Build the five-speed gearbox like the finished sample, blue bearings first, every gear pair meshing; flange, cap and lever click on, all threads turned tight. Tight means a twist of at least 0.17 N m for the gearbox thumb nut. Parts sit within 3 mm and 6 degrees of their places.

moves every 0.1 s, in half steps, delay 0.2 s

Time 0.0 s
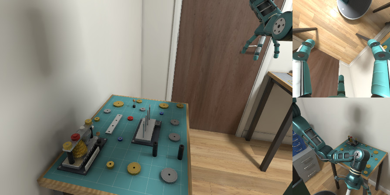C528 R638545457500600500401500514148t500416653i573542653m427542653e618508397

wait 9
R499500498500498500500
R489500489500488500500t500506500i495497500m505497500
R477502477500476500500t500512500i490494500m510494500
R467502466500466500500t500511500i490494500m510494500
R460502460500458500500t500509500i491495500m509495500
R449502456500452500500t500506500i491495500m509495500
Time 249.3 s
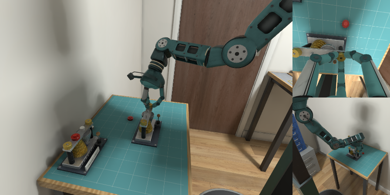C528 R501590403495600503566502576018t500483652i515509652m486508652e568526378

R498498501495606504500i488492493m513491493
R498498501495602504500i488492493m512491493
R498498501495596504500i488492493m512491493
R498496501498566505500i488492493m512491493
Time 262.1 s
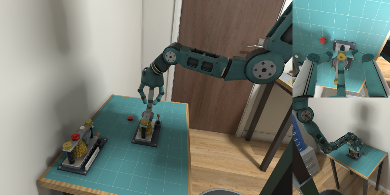C528 R501588403493600503583507445029t500477652i520511652m481511652e580533364

hold
R498504501500506500500t500504500i497498500m504498500
R498508501498516501500
R500506500496548500500t500504500m504498500
R500502500494580500500t500499500i497498500m504498500
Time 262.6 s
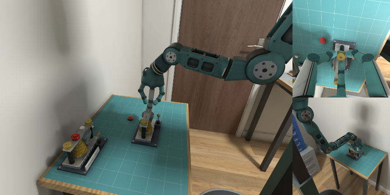C528 R501589403493600503582507444028t500478652i519511652m481511652e580533364

R500500500494598502500i497498501
R498498501494604502500t500501499i499500500m501499499
R498498501494608502500t500507498i495497497m507496496
R496500502494608502500t500512496i490494494m513493493
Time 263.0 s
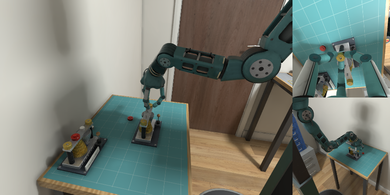C528 R502590403494600502545504411022t500479653i516509652m484509653e575532364

R499500503494608502500t500513495i488493493m516491491
R499498503494608502500
R501498502493608503500
R501498502493608503500
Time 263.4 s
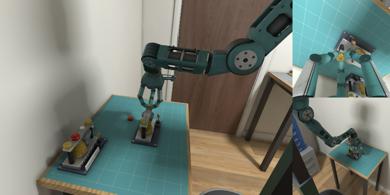C528 R501590403493600502468500405018t500482652i514508651m485509652e562526366

R501498502493608503500
R501498502491608504500
R501498502491608504500
R503498501491608504500
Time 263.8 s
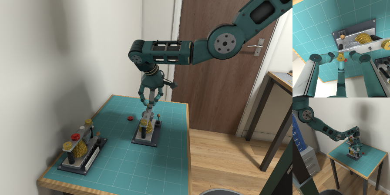C528 R501590403493600504410496457018t500482652i514508651m485509652e550516372

R503498501491608504500
R503498501491608504500
R503498501491610504500i487494493m516492491
R503498501492610506500
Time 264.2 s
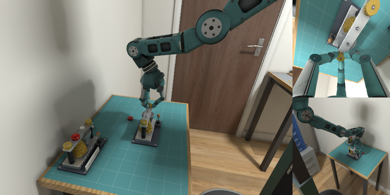C528 R501590403494600504406493533018t500482652i514508651m485509652e544508381

R504498498492608506500i487494493m515492492
R504498498492610506500i487494493m515493492
R502498499492610508500i487494492m515493492
R502498499492610508500i486494492m515493492
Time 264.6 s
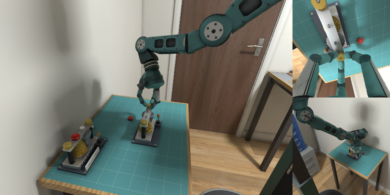C528 R501590403495600504458495591018t500482652i514508652m485509652e551513384

R501498497492610508500i487494492m515493492
R501498497494608507500i487494493m515493493
R501498497494608507500i487494493m515494493
R501498497494610507500i487494493m515494493
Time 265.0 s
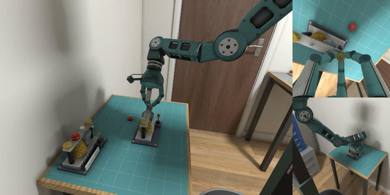C528 R501590403495600503536499593018t500482652i514508651m486508652e564523381

R501498497494610507500i487495493m514494493
R501498497494610507500i487495493m514494493
R499498498494606507500t500512494i487495493m514494493
R499498498496600506500i488495493m514494493
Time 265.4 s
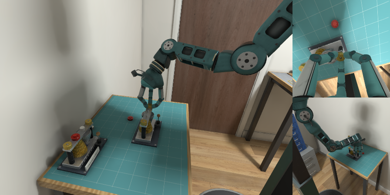C528 R501590403496600503592503540018t500481652i514508651m486508652e575530372

R497496499498574505500i488495493m514494493
R497496499500536504500i488495493m514494493
Ri488495493m514494493
Rt500509496i492498496m510497496
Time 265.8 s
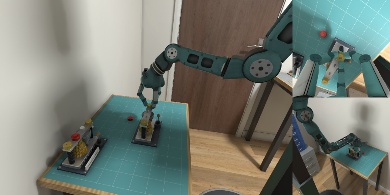C528 R501590403495600502596505473018t500481652i513508651m486508652e580533366

Ri492498496m510497496
Ri492498496m510497496
Ri492497496m510497495
R496494500i492497496m510497495
Rt500510495i490497495m512496494
Rt500511495i488496494m514495494
Rt500512494i487495493m515494493
